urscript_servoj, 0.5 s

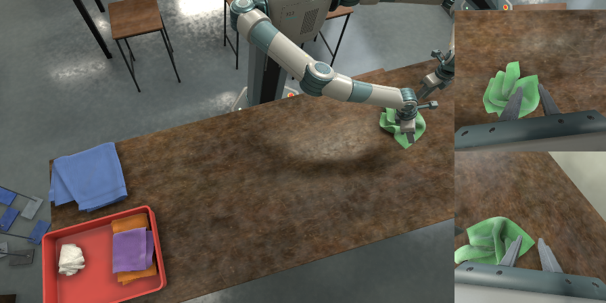R joints 94 -16 -106 55 -85 47 16, 696 328 86, 28 45 -85, 85 -53 0, 43. L joints 96 69 -96 108 -88 89 46, 541 449 98, 0 0 -100, -13 99 0, 41. Torso joints 735. Base. Camera 1034 -548 1238, -40 8 -91, 28 96 -4
servoj([1.6406, -0.2808, -1.8471, 0.9645, -1.4910, 0.8213, 0.2723]) # right
rq_move(170) # right
servoj([1.6753, 1.2079, -1.6785, 1.8789, -1.5424, 1.5508, 0.8007]) # left
rq_move(172) # left
set_torso([0.735])
set_base([0.000, 0.000, 0.0000])

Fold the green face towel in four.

servoj([1.5835, -0.3325, -1.8619, 0.8796, -1.5021, 0.8020, 0.2426]) # right
servoj([1.6020, 1.2108, -1.6979, 1.8905, -1.5962, 1.4732, 0.7998]) # left
rq_move(178) # left
